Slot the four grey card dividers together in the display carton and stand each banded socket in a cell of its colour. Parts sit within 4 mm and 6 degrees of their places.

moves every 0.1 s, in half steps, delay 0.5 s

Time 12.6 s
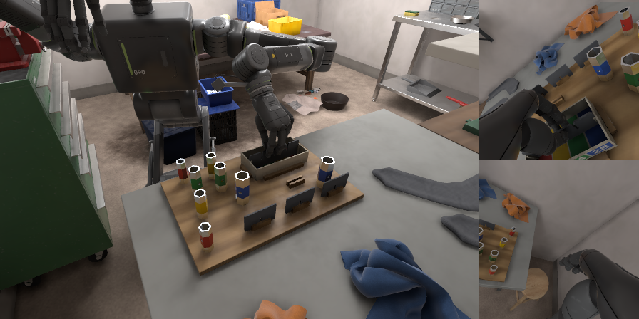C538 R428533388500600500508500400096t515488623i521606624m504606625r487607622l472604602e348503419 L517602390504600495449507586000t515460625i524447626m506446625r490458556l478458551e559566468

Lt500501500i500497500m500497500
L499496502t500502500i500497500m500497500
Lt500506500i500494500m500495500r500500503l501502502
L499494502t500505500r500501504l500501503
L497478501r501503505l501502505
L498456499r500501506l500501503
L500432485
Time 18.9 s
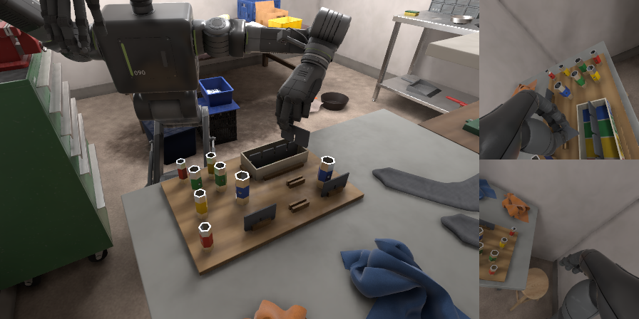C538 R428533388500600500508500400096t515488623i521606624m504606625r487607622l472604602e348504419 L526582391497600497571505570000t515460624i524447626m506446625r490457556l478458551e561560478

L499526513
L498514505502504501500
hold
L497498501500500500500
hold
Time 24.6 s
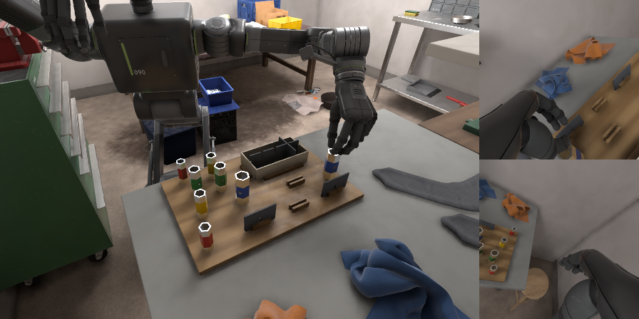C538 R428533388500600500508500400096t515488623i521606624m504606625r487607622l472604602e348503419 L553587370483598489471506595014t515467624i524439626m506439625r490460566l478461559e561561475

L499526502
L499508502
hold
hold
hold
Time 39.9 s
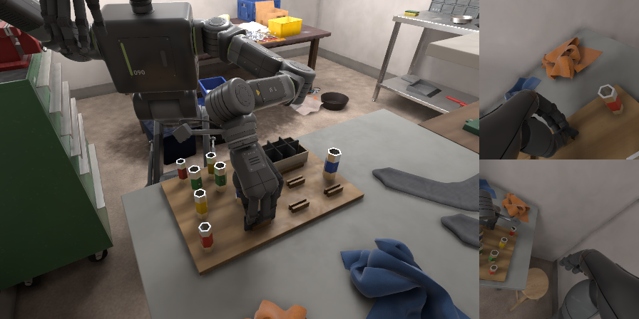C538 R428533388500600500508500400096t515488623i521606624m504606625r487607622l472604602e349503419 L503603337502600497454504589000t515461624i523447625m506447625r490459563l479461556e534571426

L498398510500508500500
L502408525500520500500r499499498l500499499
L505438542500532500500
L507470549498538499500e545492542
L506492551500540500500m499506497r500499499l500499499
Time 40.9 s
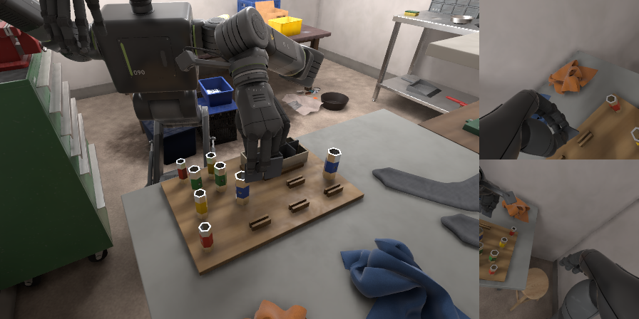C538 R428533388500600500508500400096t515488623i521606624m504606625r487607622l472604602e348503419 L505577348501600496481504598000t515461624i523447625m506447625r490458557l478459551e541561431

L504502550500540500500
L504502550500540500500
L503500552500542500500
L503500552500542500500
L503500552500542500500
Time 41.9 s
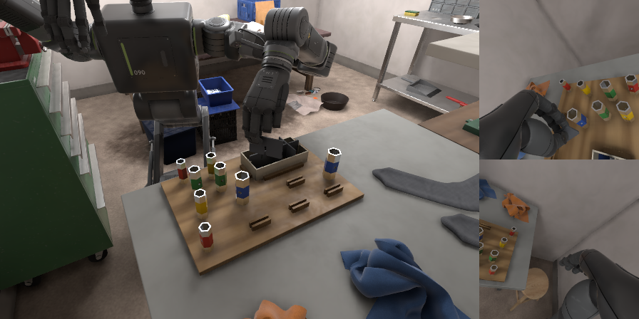C538 R428533388500600500508500400096t515488623i521606624m504606625r487607622l472604602e348503419 L507579372499600496548504588000t515461624i523447625m506447625r490457556l478458551e555565455

L504506550500540500500
L502516549500540500500
L503528538502532501500e507496527
L500540524503520499500
L500534511
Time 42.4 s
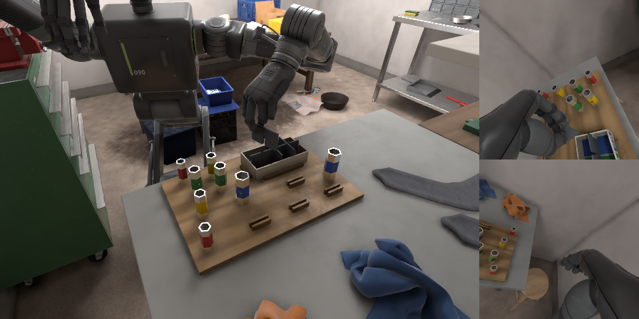C538 R428533388500600500508500400096t515488623i521606624m504606625r487607622l472604602e348503419 L508579384497600497576504565000t515461624i523447625m506447625r490457556l478458551e558564463

L498518504
hold
hold
hold
L497508501497504501500
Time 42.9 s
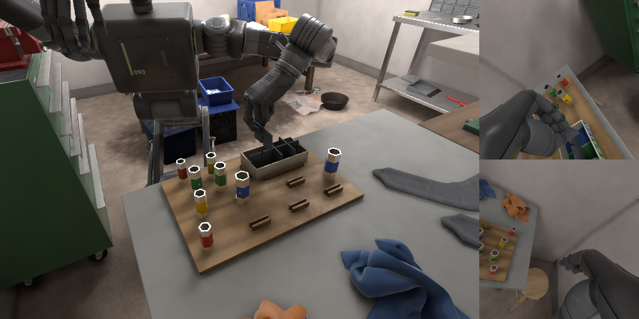C538 R428533388500600500508500400096t515488623i521606624m504606625r487607622l472604602e348503419 L509587392497600498589504546000t515461624i523447625m506447625r490457556l478458551e560564468

L497520501496506500500
L497528501
L497530503
L497530503
L498530504
L499530502
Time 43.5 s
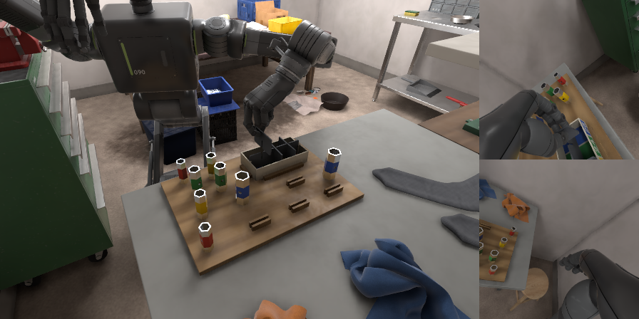C538 R428533388500600500508500400096t515488623i521606624m504606625r487607622l472604602e348503419 L509589392496600497589505545000t515461624i523447625m506447625r490457556l478458551e560565469

L497530501
L497524501
L499520502
hold
L499502502
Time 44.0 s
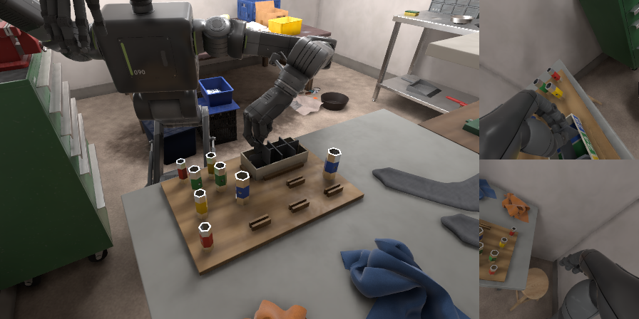C538 R428533388500600500508500400096t515488623i521606624m504606625r487607622l472604602e348503419 L509599392497600497590505544000t515461624i523447625m506447625r490457556l478458551e560566471

L497498501
hold
hold
hold
L497496501t501493497i499504498m500504498
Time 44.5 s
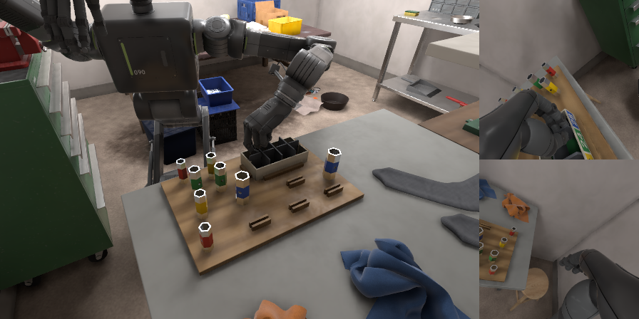C538 R428533388500600500508500400096t515488623i521606624m504606625r487607622l472604602e348503419 L509602392497600497590505544000t515461624i523447625m506447625r490457556l478458551e560566472

Lt500497499i500501499m500501499
Lt500501500i500499500m500499500
L499496502t500501500i500498500
Lt500502500i500498500m500498500
Lt500502500i500497500m500497500
Lt500505500i500495500m500494500r500501501l500501501
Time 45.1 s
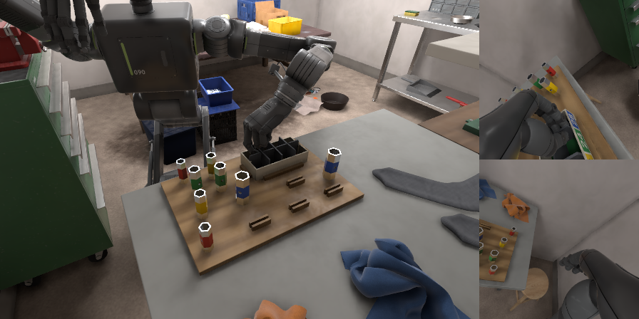C538 R428533388500600500508500400096t515488623i521606624m504606625r487607622l472604602e348503419 L509602392497600497590505544000t515461624i523447625m506447625r490457556l478458551e560567472

L497492501t500504500r500502504l500501504
L497480501i500496500m500496500r500501503l500501503
L497464501r500501507l501501506
L499444502l501501504
L499434502l501501504
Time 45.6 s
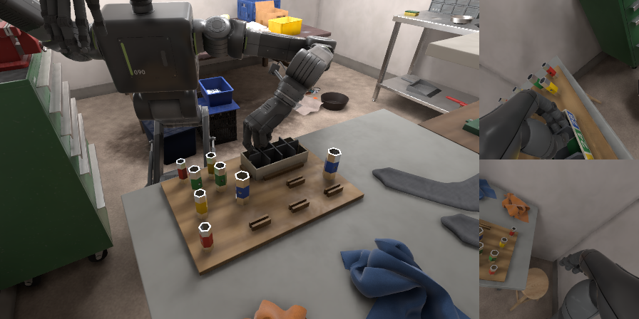C538 R428533388500600500508500400096t515488623i521606624m504606625r487607622l472604602e348503419 L509602392497600497590505544007t515464624i524443625m506443625r490457556l478459551e560566472

L497440501r500500502
L497456503r500500502
L497478503l500500501
hold
hold
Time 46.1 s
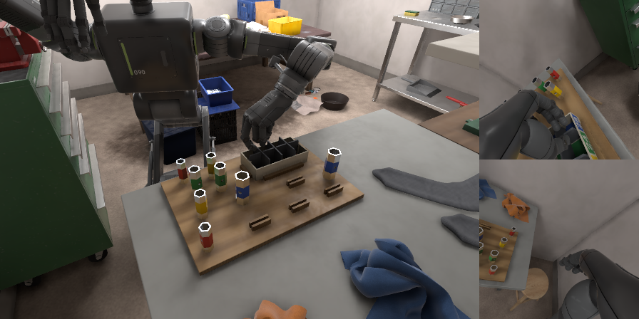C538 R428533388500600500508500400096t515488623i521606624m504606625r487607622l472604602e348503419 L509594392497600496590505544013t515467624i524439625m506439625r490459564l479461558e560565470

hold
hold
hold
hold
Li500499501
Lt500507502i500491503m500504497
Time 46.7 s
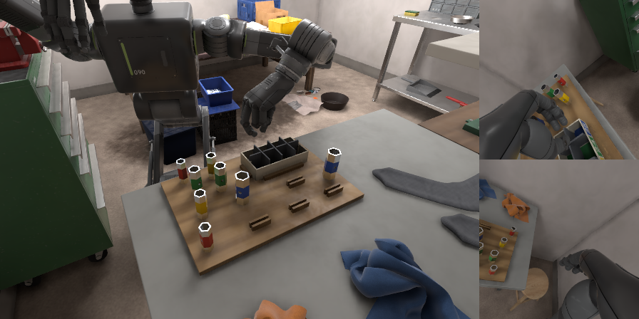C538 R428533388500600500508500400096t515488623i521606624m504606625r487607622l472604602e348503419 L509587392497600497590505544013t515467624i524439625m506439625r490459566l478461560e560565469

Lt499522503i498476503m499516482
L497498501t500533502i494464500m499519463
Lt501535498i494466496m500512461
Lt501527496i495478495m501503471
Li496490497m501500486
hold
Lm500499496
Li500504501m500498497
L496498500t500494501i500512502
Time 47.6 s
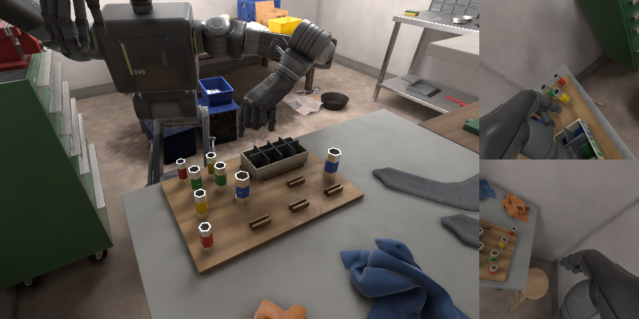C538 R428533388500600500508500400096t515488623i521606624m504606625r487607622l472604602e348503419 L509587392497600497590505544058t515502626i518400626m505458586r490459566l478461560e559565469

L491498496500498500500t500489501i500513501
L487498490500494500500t500488501i500514500
L481498483500492500500t500487500i500512500
L475500478500490500500t500487500i500513500
L471500472501486498500t500487500i500513500
L466500467501484498500t500487500i500512500
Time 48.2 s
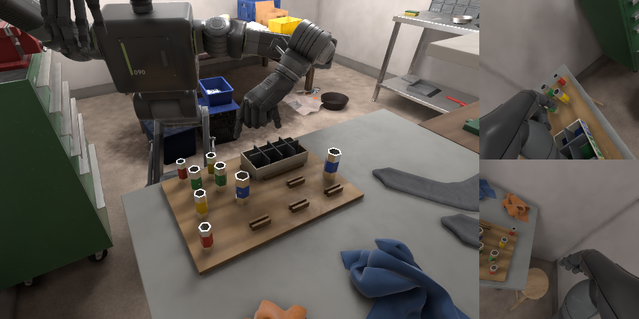C538 R428533388500600500508500400096t515488623i521606624m504606625r487607622l472604602e348503419 L508588391497600497590505544065t515509624i515402625m506456575r490459566l478461560e559565468

L464500464501482498500t500489500i500505500
L462502463501482498500t500490500i500504500e484504458
L462502463501482498500t500501500e484502458
L462500463501482498500t500497499i500508499m500500498r500500498l500500499
L464500464503482499500t500498500i500502500m500501500r500501500l501500500
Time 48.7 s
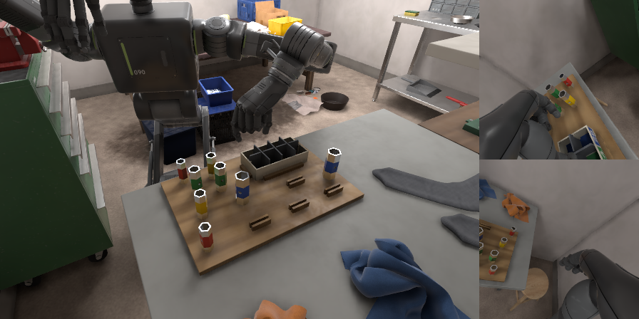C538 R428533388500600500508500400096t515488623i521606624m504606625r487607622l472604602e348503419 L503588386497600497585504552035t515489624i515422625m506456575r490459566l478461560e557567461

L465500465503484499500i500501500
L466502467501484498500t500493499i500504499m500500499r500500499l501500499
L470500474499486497500t499500500i500499500m500499500r500500501l500500501
L475500478500488500500t500497500i500504500m500500499r500499500l500500499
L481498483500492500500t500502501i500497501m500500501r500500501l500500501
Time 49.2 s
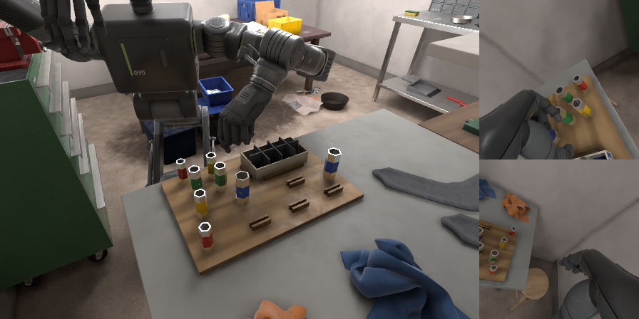C538 R428533388500600500508500400096t515488623i521606624m504606625r487607622l472604602e348503419 L494589376499600498576502565023t515481624i516430625m506456574r490459565l478461559e553569450

L485498489500494500500i499498500
L492498494
hold
hold
L498500504
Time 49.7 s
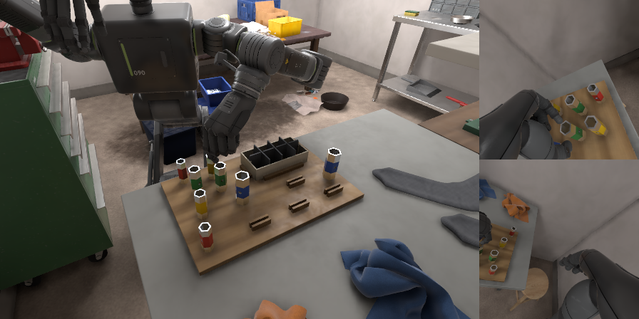C538 R428533388500600500508500400096t515488623i521606624m504606625r487607622l472604602e349503419 L487590368500600500568500574017t515476624i516432625m506457573r490460566l479461559e548570442

L498510504
L497524503
L497532501
L497530501
L499518502
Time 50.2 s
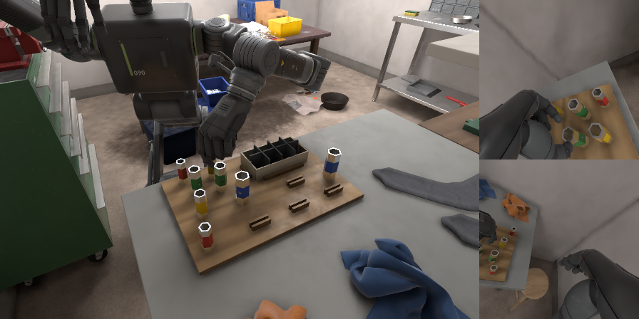C538 R428533388500600500508500400096t515488623i521606624m504606625r487607622l472604602e349503419 L486590367500600500566500575020t515477625i515429625m506456574r490460566l479461560e547570441

hold
hold
hold
Lt500494500i500504501
hold
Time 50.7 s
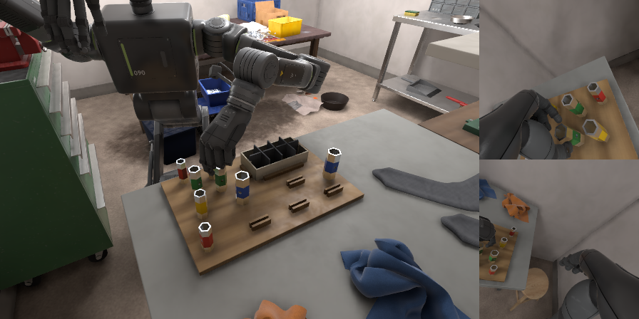C538 R428533388500600500508500400096t515488623i521606624m504606625r487607622l472604602e349503419 L486597367500600500566500575020t515477625i515429625m506456574r490460566l479461560e548572443

Lt500494500i500504500
Lt500495500i500507500
Lt500495500i501507500
Lt500500499
Lt500496498i500504498
Lt501491497i501507497m500500498r500500498l500500498
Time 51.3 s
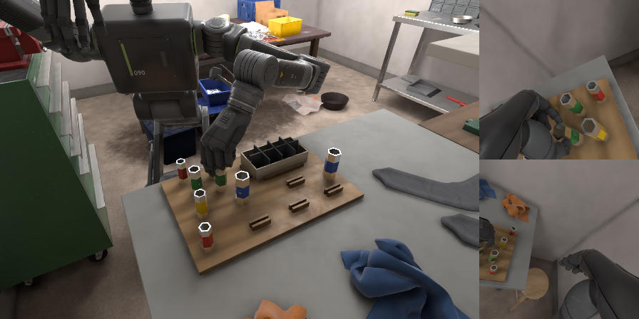C538 R428533388500600500508500400096t515488623i521606624m504606625r487607622l472604602e349503419 L486597367500600500566500575013t515472625i515432626m506457574r490460566l479461560e548572443

Lt501485496i501510496m500500497r500500497
Lt501487497l501500497
L499488502m500500497r500500497l501499497
L499470502m500500497r500500497
L509448509500498500500m500500497l500500498
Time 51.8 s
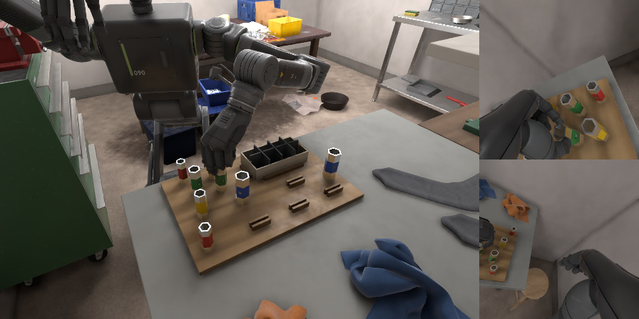C538 R428533388500600500508500400096t515488623i521606624m504606625r487607622l472604602e349503419 L486597367500600500566500575010t515471624i515436625m506456574r490460566l479461559e548572443

L529432519500494500500m500500497r500500497l500500498
L552430532500492500500
L571440543498490499500m500500497r500499497l500499498e535468555
L583454550500490500500e539470570
L586460552500488500500t501489497m500500497r500499498l500499498
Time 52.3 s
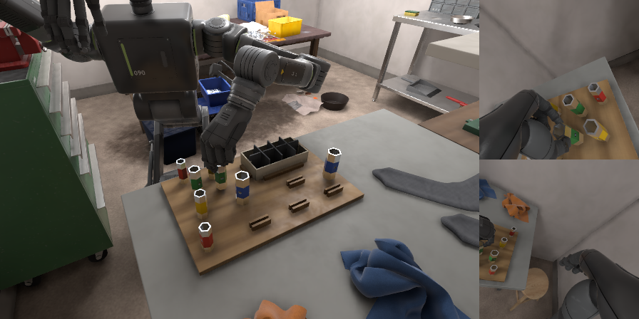C538 R428533388500600500508500400096t515488623i521606624m504606625r487607622l472604602e349503419 L488591368500600500566500576009t515470624i515436625m506456569r490460561l479460555e548571442

L583474550500488500500
L579488549501488498500
L563506539501492498500m500499498r499499499l500499499
L534522522
L512524508500498500500
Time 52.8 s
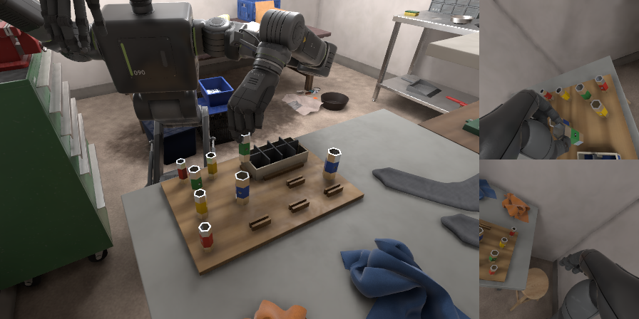C538 R428533388500600500508500400096t515488623i521606624m504606625r487607622l472604602e349503419 L507578379499600499558501581009t515470624i515436625m506456565r490459558l478459552e556564456

L499516502r500498499
hold
hold
hold
L498512504
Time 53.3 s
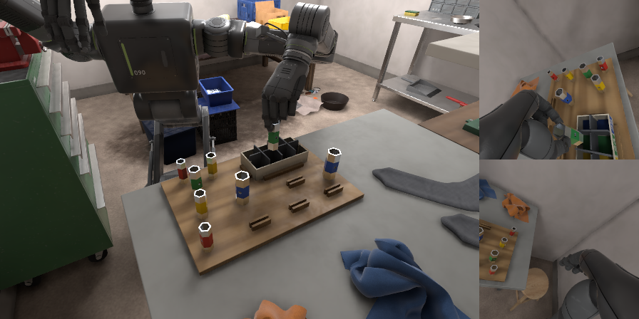C538 R428533388500600500508500400096t515488623i521606624m504606625r487607622l472604602e348504419 L518582385500600499554501584009t515470624i515436625m506455562r490458556l478458551e560561471

L500530504
L500550504
L499556502
L497550501
L497534501497500501500
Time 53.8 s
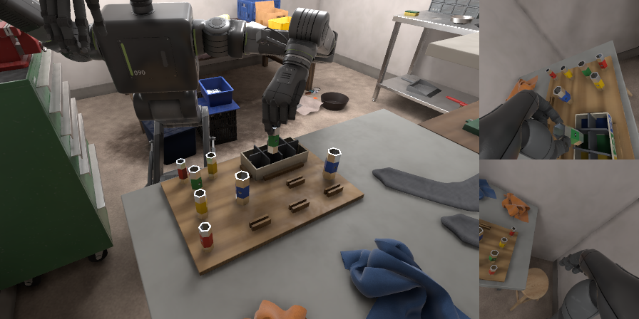C538 R428533388500600500508500400096t515488623i521606624m504606625r487607622l472604602e348503419 L518583385500600499554501584009t515470624i515436625m506455562r490457556l478458551e560562471

L499516502
L498504504
hold
hold
hold
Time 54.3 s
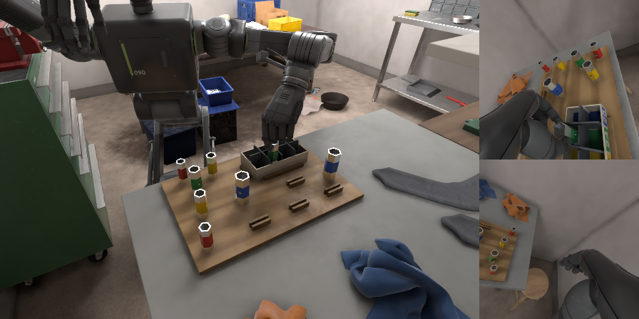C538 R428533388500600500508500400096t515488623i521606624m504606625r487607622l472604602e348503419 L518595385500600499554501584009t515470624i515436625m506455562r490457556l478458551e561563475

hold
Lt500491498i501509498
L497496501t500497499i500503499
Lt500501500i500499500
Li500499500
L499496502t500502500i500498500
Lt500502500i500498500
Lt500505500i500496500m500500501r500501501l500500501
Lm500501506r500502504l501502503
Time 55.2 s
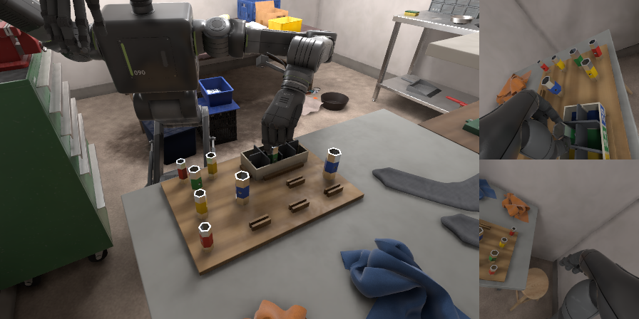C538 R428533388500600500508500400096t515488623i521606624m504606625r487607622l472604602e348504419 L518596385499600499554502584012t515471624i515434625m506455562r490457556l478458551e561562476

Lt500504500m500500507r500501503l501503504
L497484501m500500506r500502506l500501503
L496464498m500500503r500500504l500501502
L485446480500494500500m500500502r500500504l500500502
L469440456501486498500m500500502r500500503
L453454429501478498500m500500502l500500502e474512401
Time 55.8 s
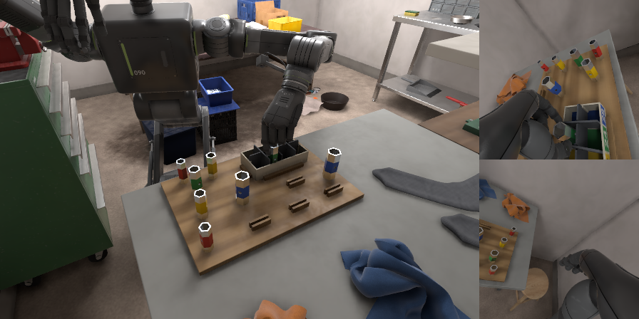C538 R428533388500600500508500400096t515488623i521606624m504606625r487607622l472604602e348503419 L518596385499600499554502584019t515476624i515430625m507456568r490458559l479460554e561562476

L443480413500472500500m500500502r500500502
L438498404500468500500m500500502r500500502l500500502
L438506404500468500500m500500502r500501501
L437506402500468500500l501500502
L436506403500468500500m500500502
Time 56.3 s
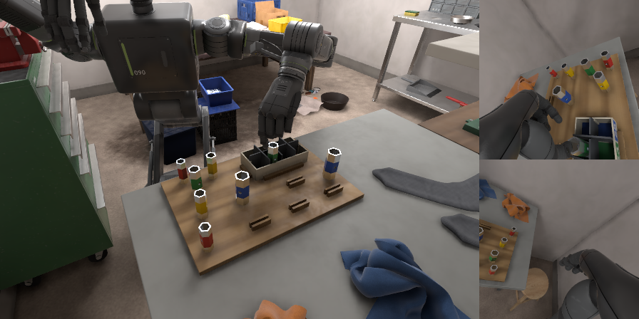C538 R428533388500600500508500400096t515488623i521606624m504606625r487607622l472604602e348503419 L513585377500600499547501589020t515477624i515429626m507456571r490459564l478461557e558564463

L436506403499468497500
L438506404499468497500
L439508405498470499500
L440510408498470499500e412486428
L452514426498476499500
